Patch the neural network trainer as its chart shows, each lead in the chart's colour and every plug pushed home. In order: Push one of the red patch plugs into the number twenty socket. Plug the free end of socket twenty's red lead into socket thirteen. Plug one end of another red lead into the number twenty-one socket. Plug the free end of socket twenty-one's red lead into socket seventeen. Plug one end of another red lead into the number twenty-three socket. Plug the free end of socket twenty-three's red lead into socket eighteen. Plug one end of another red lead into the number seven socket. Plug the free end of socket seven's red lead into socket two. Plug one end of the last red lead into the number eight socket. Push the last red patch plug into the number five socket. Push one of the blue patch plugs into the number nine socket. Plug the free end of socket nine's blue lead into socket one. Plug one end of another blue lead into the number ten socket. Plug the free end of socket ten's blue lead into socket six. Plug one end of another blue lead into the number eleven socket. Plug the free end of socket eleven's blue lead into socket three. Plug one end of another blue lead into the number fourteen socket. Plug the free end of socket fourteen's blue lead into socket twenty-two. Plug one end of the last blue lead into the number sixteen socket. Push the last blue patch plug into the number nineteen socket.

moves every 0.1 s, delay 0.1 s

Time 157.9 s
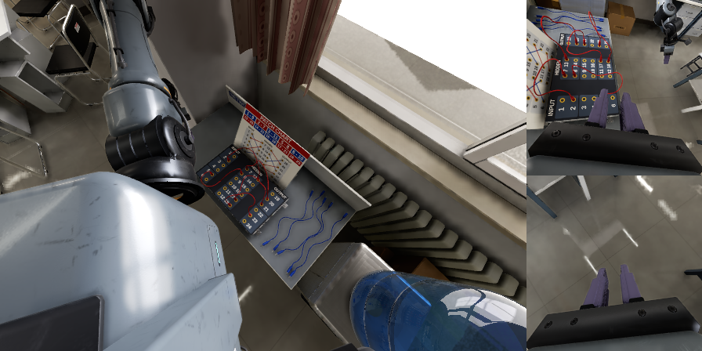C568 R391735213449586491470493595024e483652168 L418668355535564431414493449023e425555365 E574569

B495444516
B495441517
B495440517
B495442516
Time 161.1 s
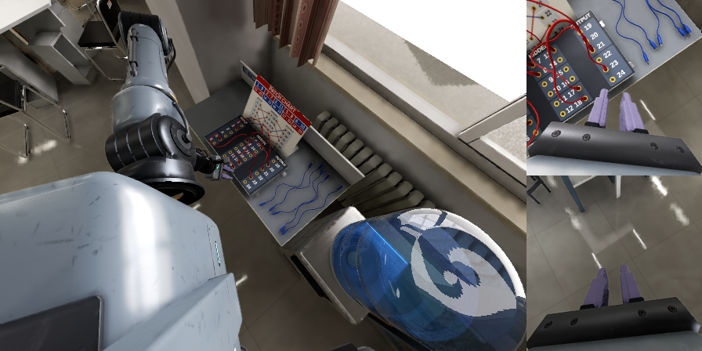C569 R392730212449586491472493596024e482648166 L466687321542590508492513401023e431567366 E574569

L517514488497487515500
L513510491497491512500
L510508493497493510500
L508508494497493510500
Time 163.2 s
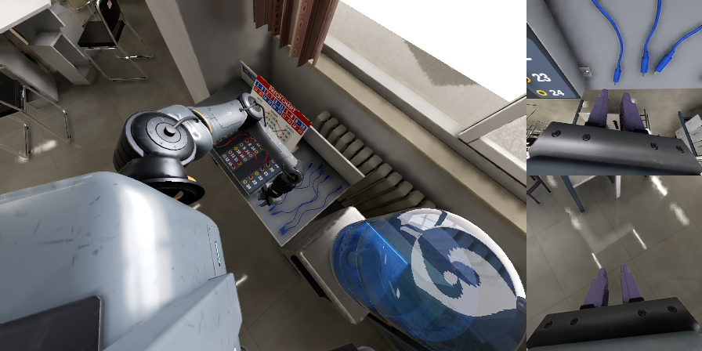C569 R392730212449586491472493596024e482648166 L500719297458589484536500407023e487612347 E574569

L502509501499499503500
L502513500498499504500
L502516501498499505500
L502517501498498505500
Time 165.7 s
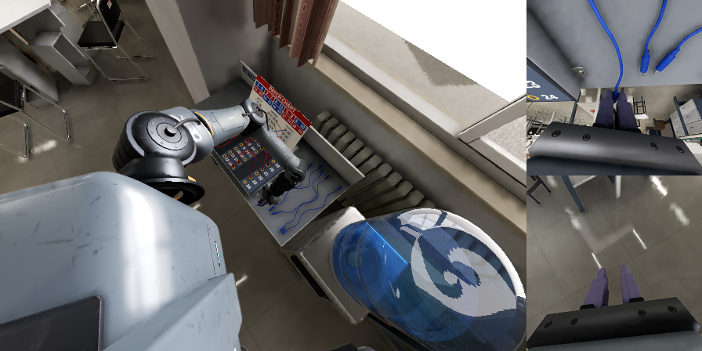C569 R392730212449586491472493596024e482648166 L499721295450582473537492407010e489614344 E574569

L477455481469503496500
L478458481466501497500
L479462483465500497500
L481464486465498497500
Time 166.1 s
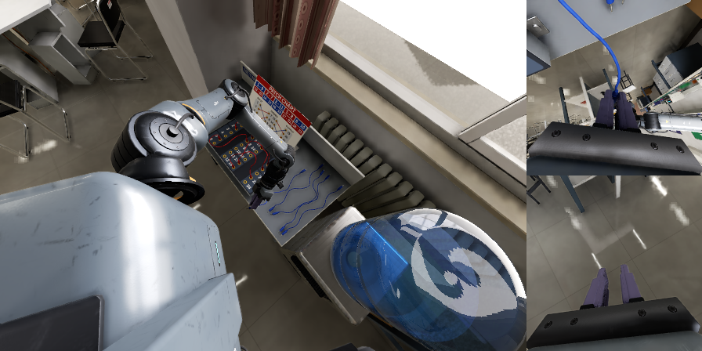C569 R392730212449586492472493596024e482648166 L488700287452563438531446421010e475606355 E574569

L482465489466495497500
L483465491466493498500
L483464494468490498500
L484463499470486497500
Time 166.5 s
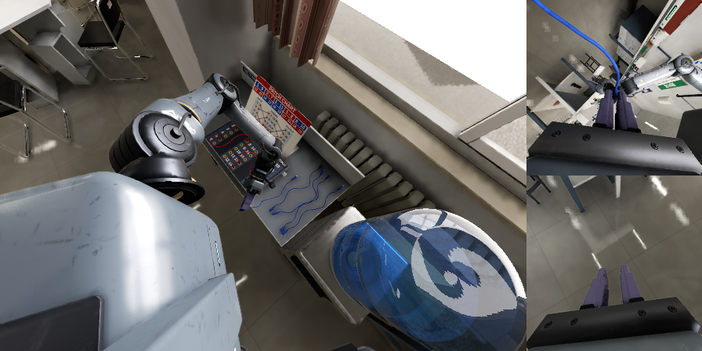C569 R392730212449586492472493596024e482648166 L480684282460526412532414460010e466604358 E574569

L484462509474481496500
L486463518479476496500
L490470528487474495500
L494480535495475494500
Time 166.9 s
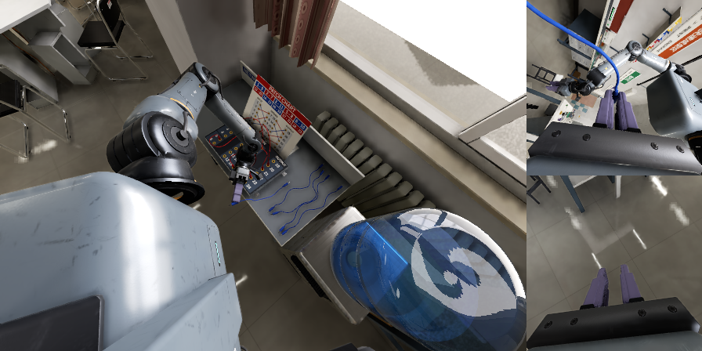C569 R392730212449586491472493596024e482648166 L474668287490494401532405502010e453598362 E574569

L497489534501479494500
L500497529504483494500
L502501524505486495500
L502503521507487496500
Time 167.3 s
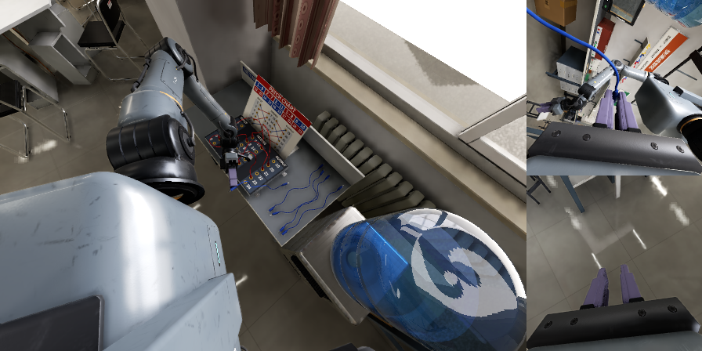C569 R392730212449586491472493596024e482648166 L473664301518496402521403508010e438583365 E574569

L502504522509487495500
L502504524511488494500
L503504526513488494500
L504505529515487494500
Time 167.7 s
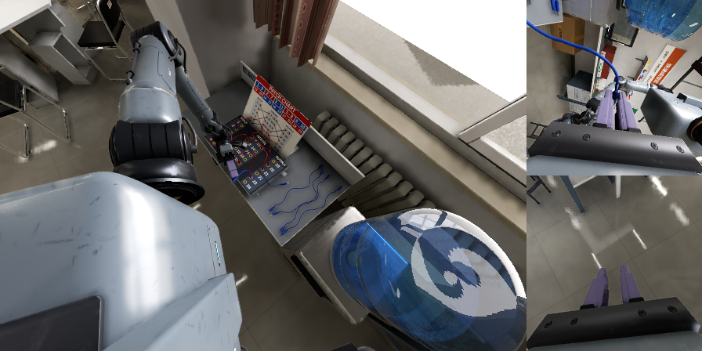C569 R392730212449586491472493596024e482648166 L474665311535507407512401497010e434574366 E574569

L505508535519485492500
L506509542524483490500
L506510545527483489500
L505511546529484490500
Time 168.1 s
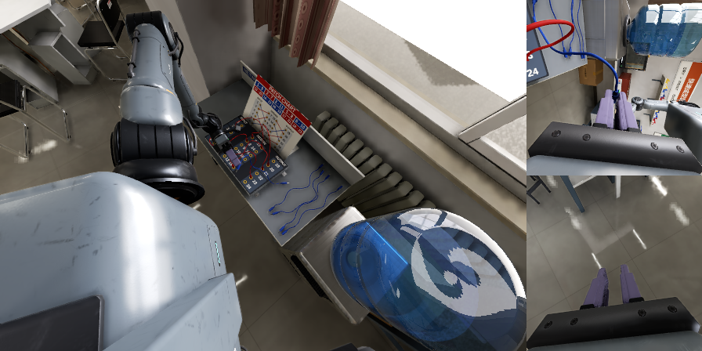C569 R392730212449586492472493596024e482648166 L476667327557528423503406467010e435568367 E574569

L504513546532486491500
L503515546534488492500
L502516546534489493500
L500518546535490494500
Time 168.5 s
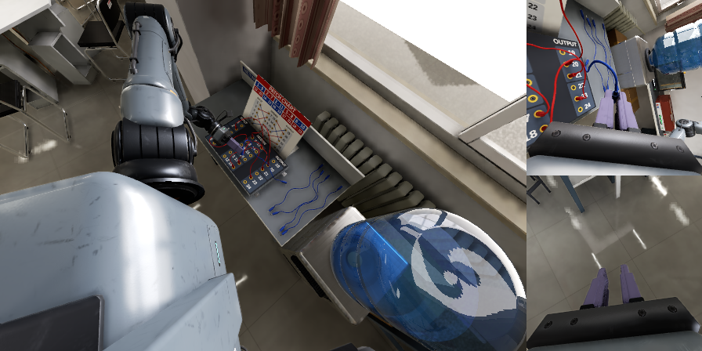C569 R392730212449586492472493596024e482648166 L479672345573546450500427432010e436564367 E574569

L496523546536491495500
L493526546535492496500
L489531546531493499500
L487537546527493500500
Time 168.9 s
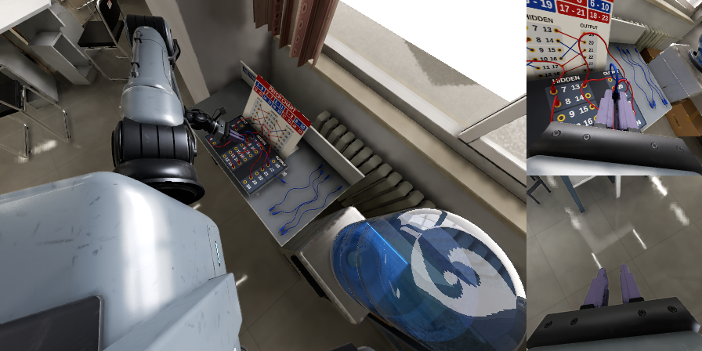C569 R392730212449586491472493596024e482648166 L477682367583556491506475403010e433569366 E574569

L486544539519495500500
L485548528511496501500
L489547517
L494542508502499501500
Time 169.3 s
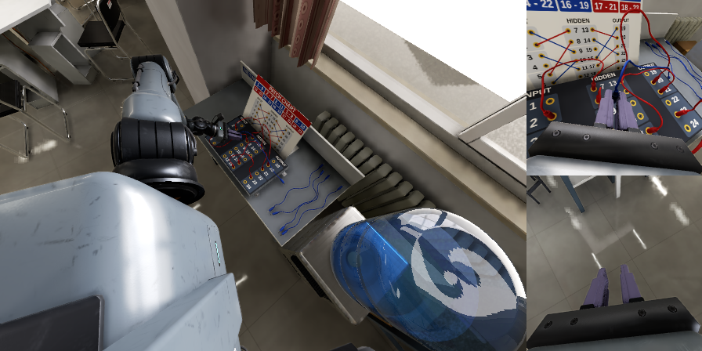C569 R392730212449586491472493596024e482648166 L472700382583555509512499401010e425588360 E574569

L497530503
L499518501
L499508501
L500503500
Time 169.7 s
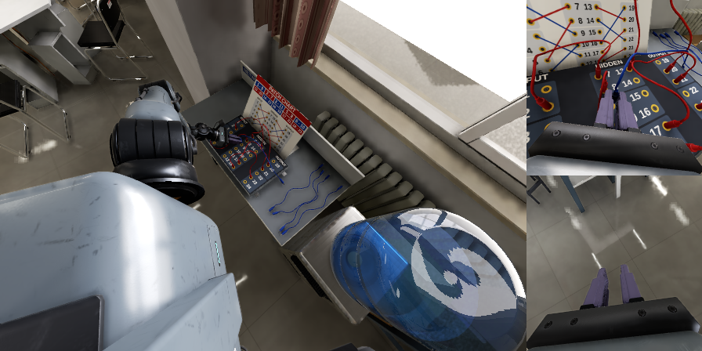C569 R392730212449586491472493596024e482648166 L471711384583555510513500401010e423602352 E574569

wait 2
L500500500
hold
L500502500
L500505500
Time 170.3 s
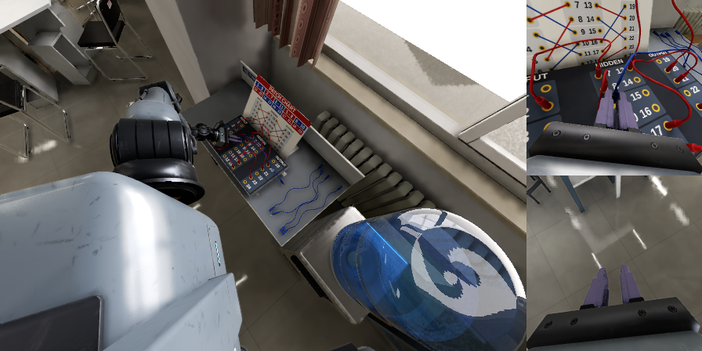C569 R392730212449586492472493596024e482648166 L471712384582556510513500401010e423603352 E574569

L500505500
L499505501
L499504501
L500504500
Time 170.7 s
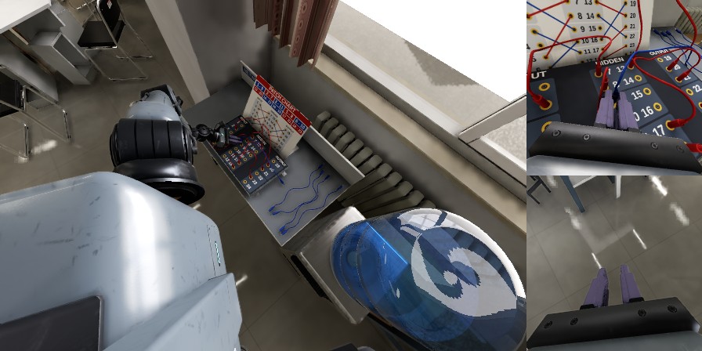C569 R392730212449586491472493596024e482648166 L471714384582556510513500401010e423606350 E574569

L500504500
L500503500
L500503500
hold
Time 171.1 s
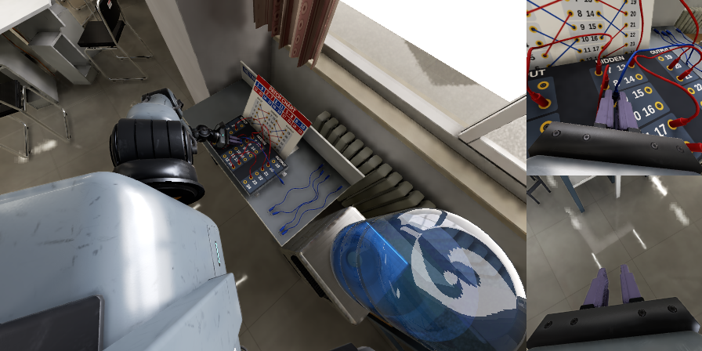C569 R392730212449586491472493596024e482648166 L471715384583555510512499401010e423607349 E574569

hold
L500508499500499502500
L499513498
L499515497500500503500
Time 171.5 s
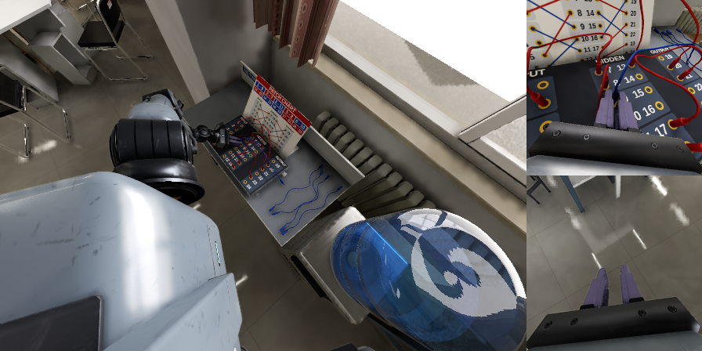C569 R392730212449586492472493596024e482648166 L471715384583555510512499401010e423608349 E574569

L498517496500500505500
L498517496499499505500
L498514496
hold
